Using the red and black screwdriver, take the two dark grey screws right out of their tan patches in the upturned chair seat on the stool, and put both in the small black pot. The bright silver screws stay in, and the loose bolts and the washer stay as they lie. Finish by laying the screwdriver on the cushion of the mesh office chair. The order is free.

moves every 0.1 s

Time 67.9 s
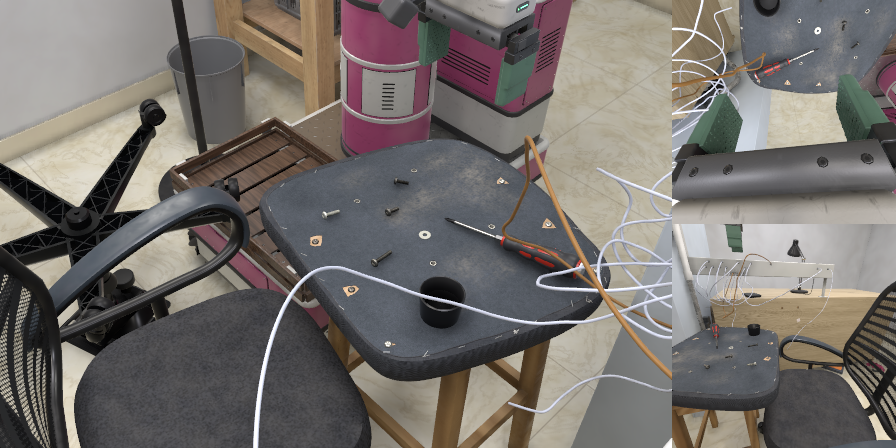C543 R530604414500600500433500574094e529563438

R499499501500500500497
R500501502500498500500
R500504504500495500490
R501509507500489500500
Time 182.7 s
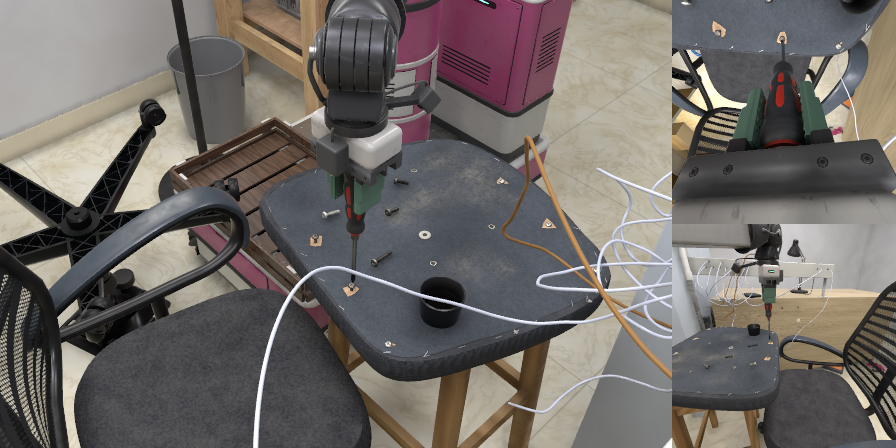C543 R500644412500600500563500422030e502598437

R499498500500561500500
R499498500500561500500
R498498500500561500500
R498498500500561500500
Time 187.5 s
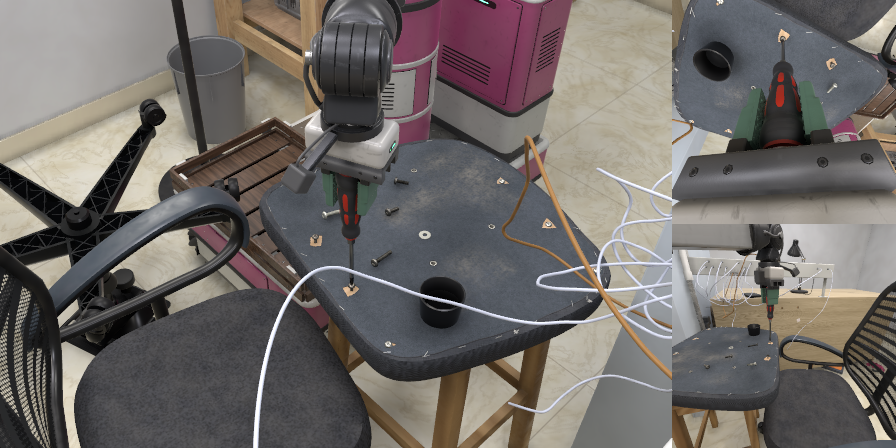C543 R499645412500600501409499541030e501600436

R501506499499437499500
R501506499499438499500
R501506499499438499500
R501506499500437499500
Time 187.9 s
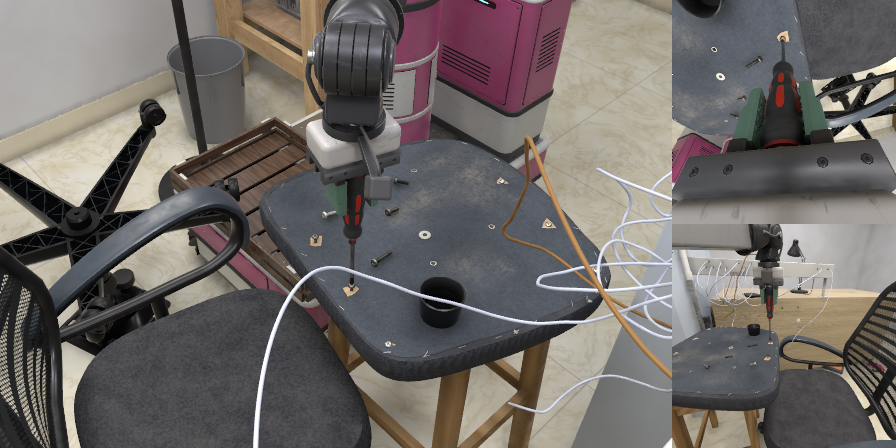C543 R499645412499600501409499459030e502600436

R501506499500437499500
R501506500500437498500
R500506501500437498500
R501506501500437498500
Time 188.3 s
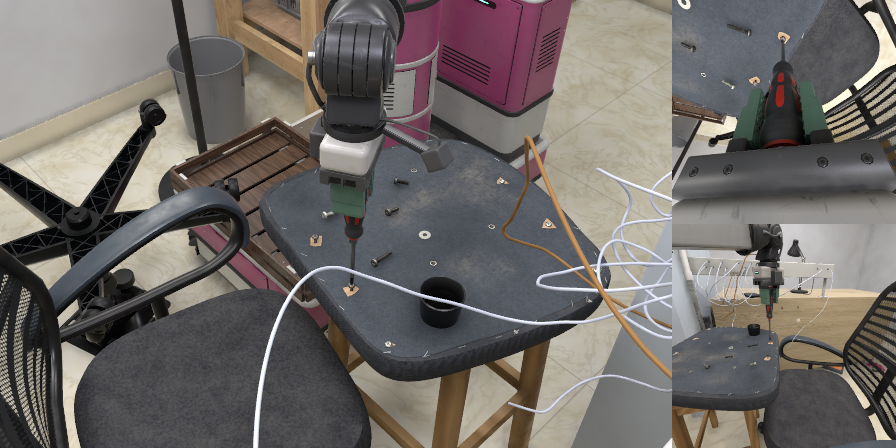C543 R500645411499600500482500402030e502600436

R501506501500437499500
R501506501500437499500
R500506501500437499500
R500506501500438499500
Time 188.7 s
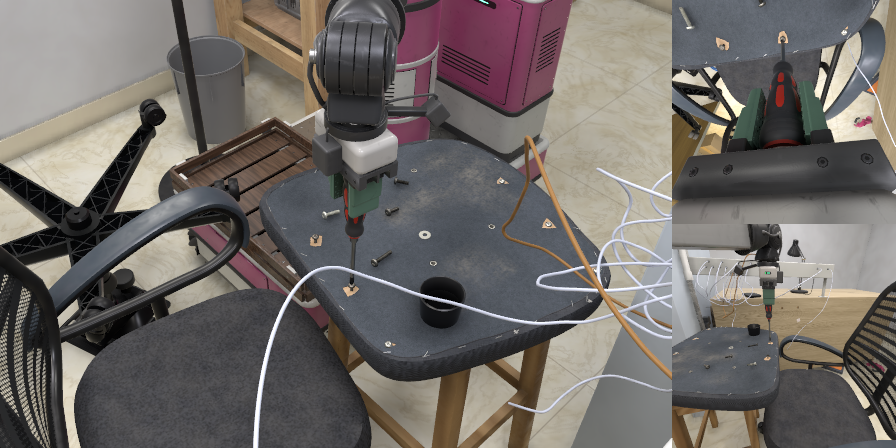C543 R500645412499600500562500422030e502600437

R499506501500439499500
R499502501500461499500
R499496500500492500500
R500494500500524500500
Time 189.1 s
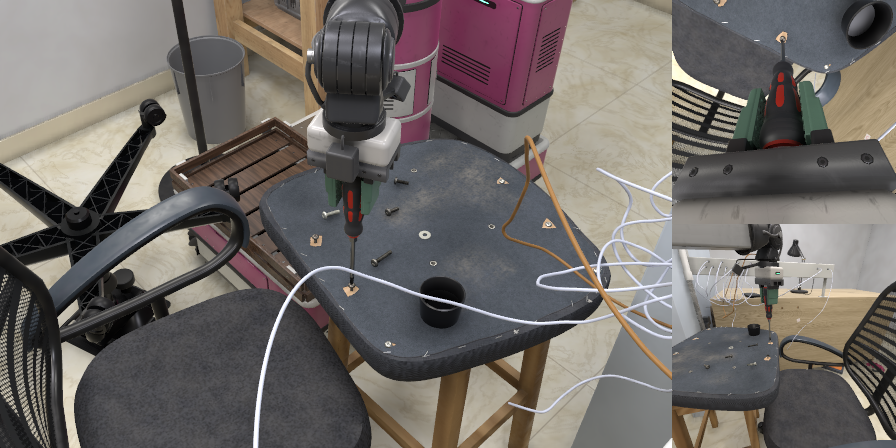C543 R500645412500600500593500462030e502599437

R500493500500546500500
R499495500500557500500
R499497500500560500500
R499498500500561500500
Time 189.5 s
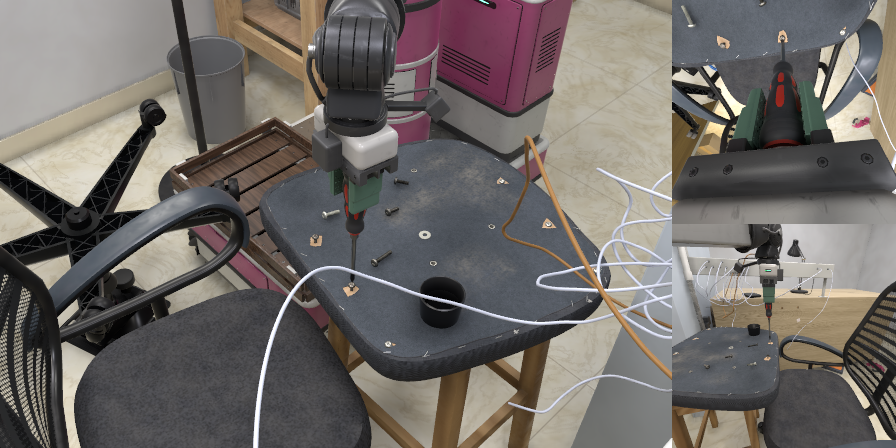C543 R500644411500600500545500411030e502598436

R499498500500561500500
R498498500500561500500
R498498500500561500500
R498498501500561500500
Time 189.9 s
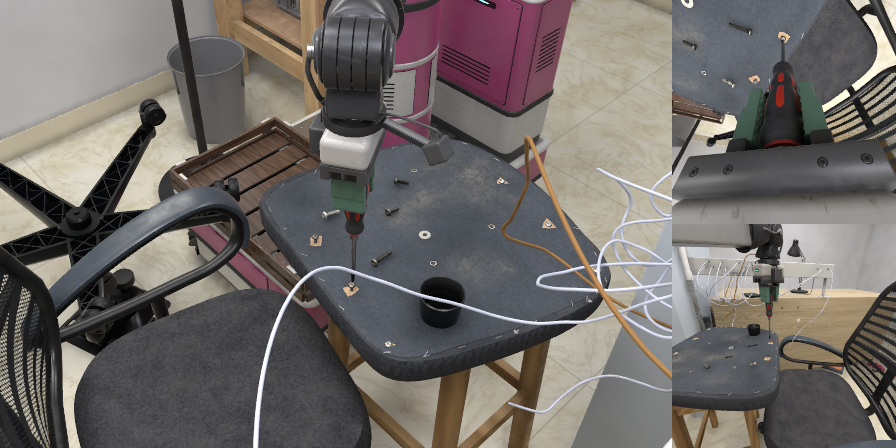C543 R500643411500600500463500407030e502598436

R499498501500561500500
R499499501500561500500
R499499500500561500500
R498498501499561500500
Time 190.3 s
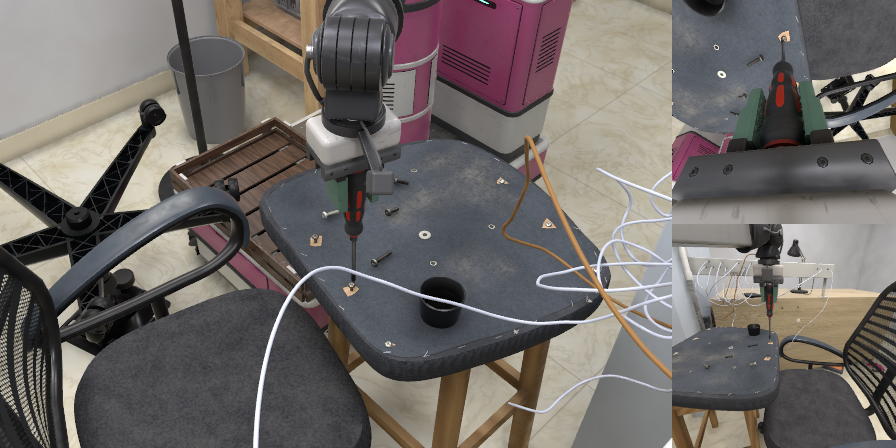C543 R500644411500600500406500467030e501598436

R499498501499561500500
R499498502500561500500
R499498501500561500500
R499498501500561500500
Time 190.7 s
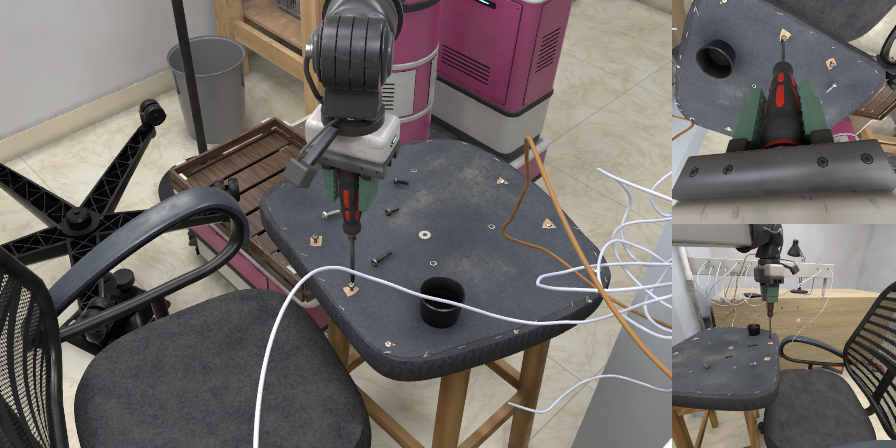C543 R499643412500600500413500549030e501598437

R500498501500561500500
R500499501500561500500
R499498501499561500500
R499498501499561500500
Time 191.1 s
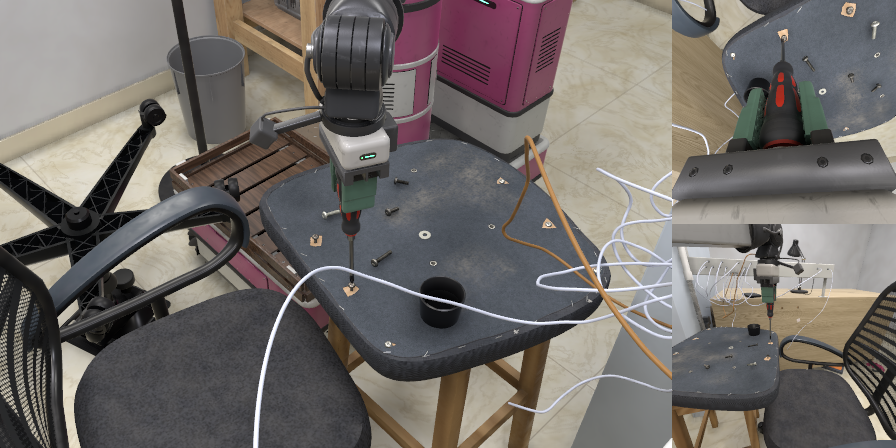C543 R500644412500600500479500598030e501598437

R500498501500561500500
R500499501500561500500
R500499501500561500500
R500498501499561500500
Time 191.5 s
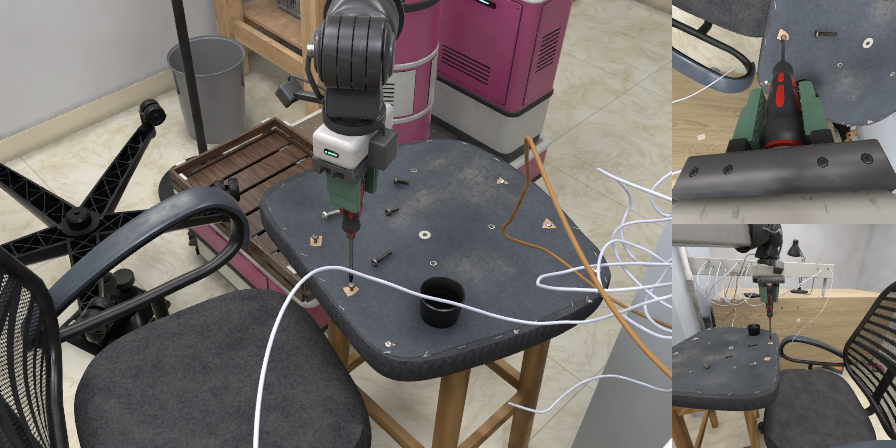C543 R500644412500600500560500580030e502598437

R500498500500561500500
R500498500500561500500
R500498500500551500500
R499498500500528500500
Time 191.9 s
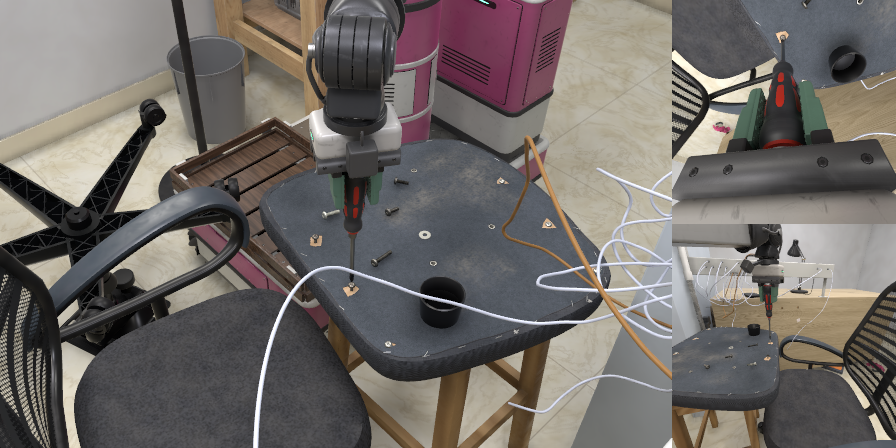C543 R500643412500600500599500512030e502598437

R499498500500509500500
hold
hold
R499500501
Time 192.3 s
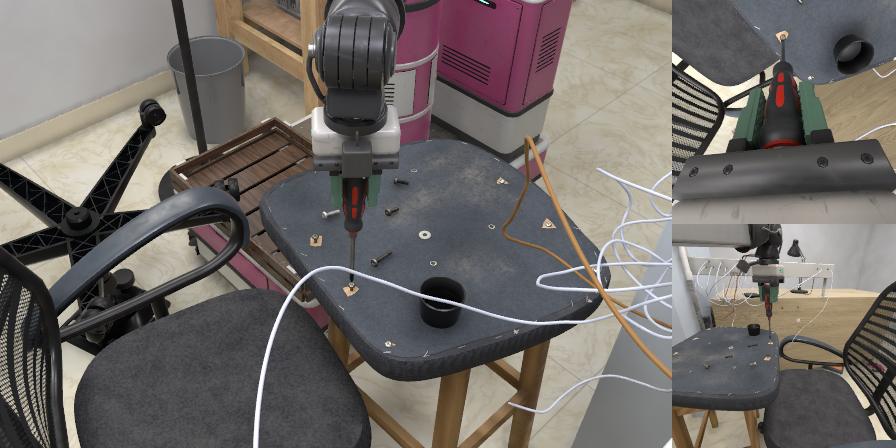C543 R500643412500600500600500504030e502598437

R499501501
R499503501
R499504501500499500500
R499506501500492500500
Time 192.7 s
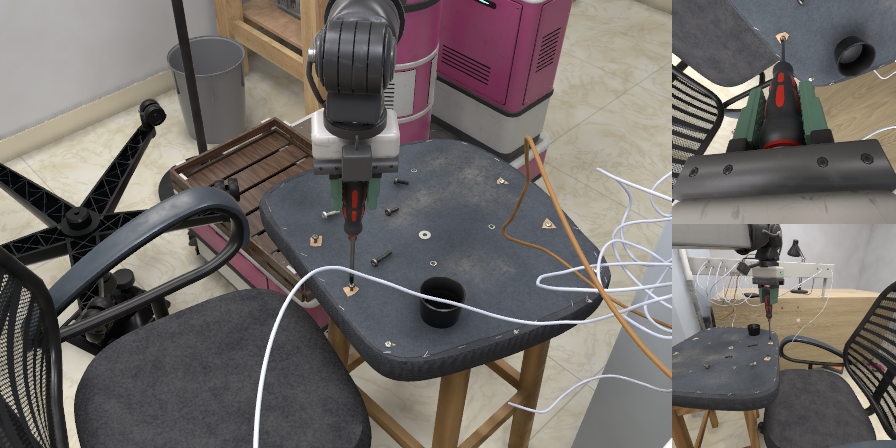C543 R500645412500600500600500504030e502599437

R499506501500481500500
R499506501500463500500
R499506500500448500500
R499506500500440500500
